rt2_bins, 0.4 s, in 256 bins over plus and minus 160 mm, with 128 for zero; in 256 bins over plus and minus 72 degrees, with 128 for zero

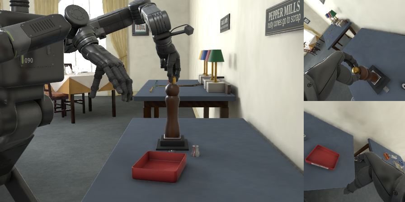R 465 -122 243, 0 0 -100, 100 0 0, 96, tips 15 -12 123, 21 106 124, 4 106 125, -13 107 122, -28 104 102. L 464 286 259, 0 0 -100, 11 -99 0, 20, tips 14 -28 124, 24 -64 125, 6 -63 125, -10 -41 57, -22 -41 52. Base. Camera 975 -862 355, -46 88 -14, 89 46 -1

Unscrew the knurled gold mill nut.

0 128 128 128 128 128 128 0 128 128 128 128 128 128 128 128 128 128 128 128 128 128 128 128 128 128 128 128 44 184 128 132 128 128 125 128 128 124 128 128 128 128 128 128 128 128 128 128
